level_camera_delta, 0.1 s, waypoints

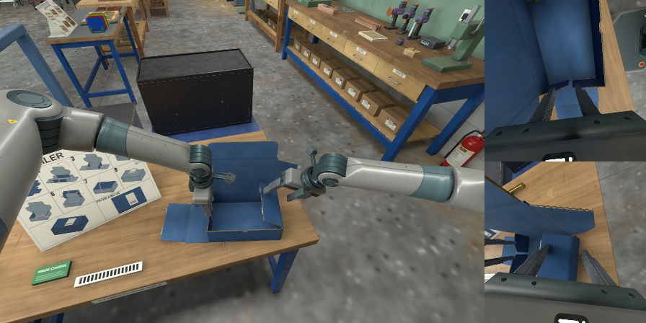R 127 648 465, -40 86 32, 90 43 -1, 86. L -116 681 438, 0 99 10, -1 10 -99, 49. Base. Head 0 46. Camera 769, 0 72 69, 100 0 0

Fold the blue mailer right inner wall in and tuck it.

R486536506511505497499 L499506498499500500501 B500500500
